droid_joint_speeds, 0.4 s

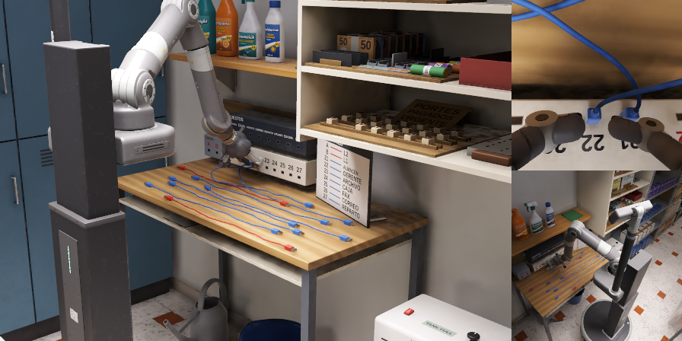R joints -30 53 -12 117 12 -39 -60, 674 184 869, 70 14 -70, -11 99 9, 20, tips 0 -23 158, 30 104 172, 0 21 160, -30 102 173. Torso joints 850. Camera -925 -1677 1544, 63 73 -27, 75 -66 0

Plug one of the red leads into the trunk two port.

[-0.36, -0.26, -0.13, 0.53, 0.66, -0.22, 0.06, 0.85, 0.000, 0.000, 0.000, 0.000, 0.026, -0.021, 0.000, 0.000, 0.000, 0.000, 0.030, -0.022, 0.000]
